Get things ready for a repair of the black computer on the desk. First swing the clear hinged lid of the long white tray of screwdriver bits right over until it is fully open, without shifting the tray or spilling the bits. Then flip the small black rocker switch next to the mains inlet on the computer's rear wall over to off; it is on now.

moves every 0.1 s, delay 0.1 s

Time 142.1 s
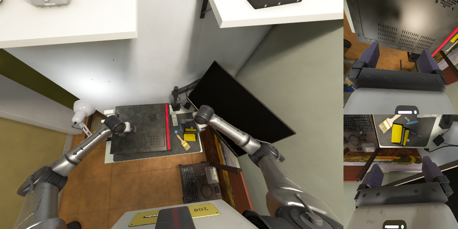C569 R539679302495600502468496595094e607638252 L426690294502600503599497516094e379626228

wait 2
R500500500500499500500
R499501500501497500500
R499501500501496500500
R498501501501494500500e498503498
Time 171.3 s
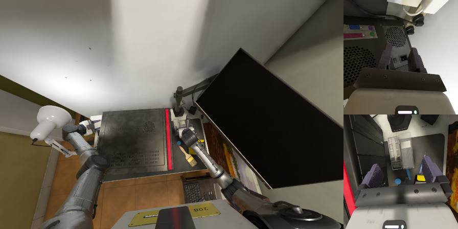C569 R521697302491582556599500516094e576658211 L369703311540575553466459585040e412644239

L494504507503494508500
L491505510503492512500
L489504511504491514500e516505501
L489502510505491515500
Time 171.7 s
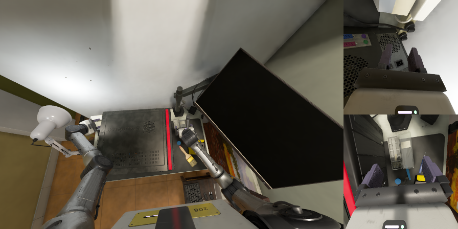C569 R521697302491582556599500516094e576658211 L366704314525577559464451580040e415645239

L488501508505490515500
L487500506505490515500
L487497505505491515500
L487495504505492516500
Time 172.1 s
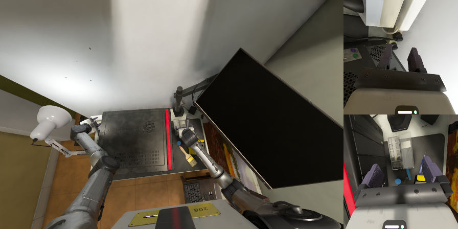C569 R522697302491582556599500516094e576658211 L360704318496574567467436569040e423649238

L487493503505492516500
L488491500505493516500
L489486499506494516500e517506495
L492481497507495517500e518506493
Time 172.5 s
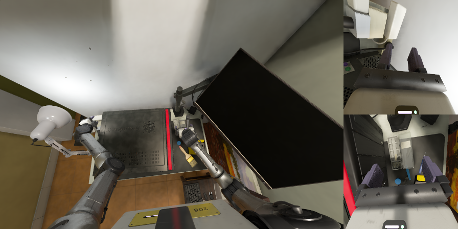C569 R522697302491582556599500516094e576658211 L355701318475567570476426562040e428650236

L498475495508498516500e519508486
L505470493508502515500e517510479
L515469491508506511500e515512472
L525469490508511507500e512511467
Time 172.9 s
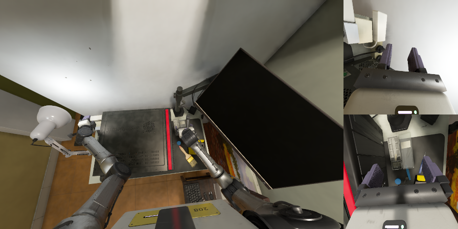C569 R522697302491582556599500516094e576658211 L355689316461551577493415553040e435654230

L533472489506514503500e510509466
L537476489503516499500e506507469
L539482489500518496500e504505472
L540487489497518495500e503504476
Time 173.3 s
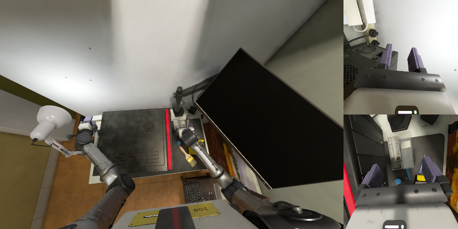C569 R522697302491582556599500516094e576658211 L369678311476544586506412547040e440658217

L540492488493517495500e502503480
L539496488490515496500e501502483
L536497488488514498500e500501487
L532496488486513501500e498500490
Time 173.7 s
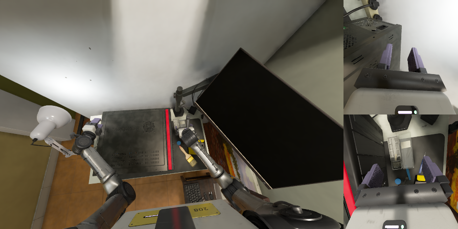C569 R522697302491582556599500516094e576658211 L386675305499554584512417554040e442659208

L528496489485512503500e496500493
L526495490485511505540e495500495
L524494491485510507540e495500497
L522494491486509508540e495500499
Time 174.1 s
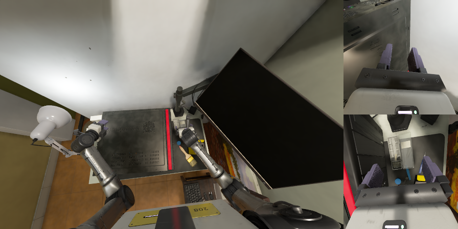C569 R522697302491582556599500516094e576658211 L398672301507571570527431567040e441659204

L520494492486508509540e495500500
L518493492486507510540e494499501
L515491492488506509537e495499502
L513491493490505508500
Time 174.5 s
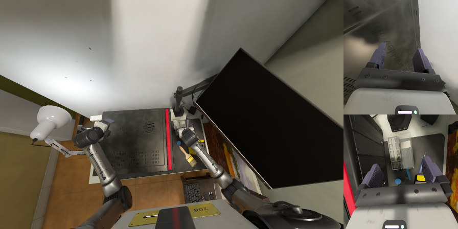C569 R522697302491582556599500516094e576658211 L406669297503585553544451575071e439659204

L509492495493503506500
L505493498496502504500
L502496499498501502500
hold
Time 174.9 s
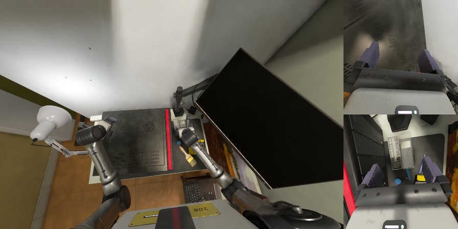C569 R522697302491582556599500516094e576658211 L410666295498589545551462577094e437659205

hold
hold
hold
hold
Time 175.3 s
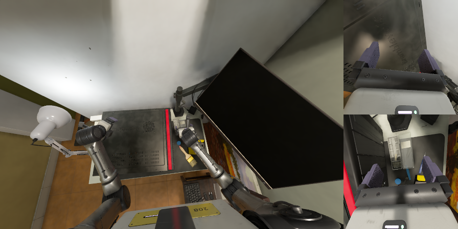C569 R522697302491582556599500516094e576658211 L410666295498589545551462577094e437659205

hold
hold
hold
hold
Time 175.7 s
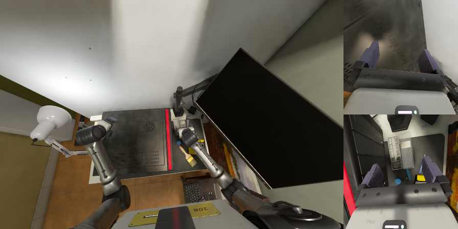C569 R522697302491582556599500516094e576658211 L410666295498589545551462577094e437659205

done
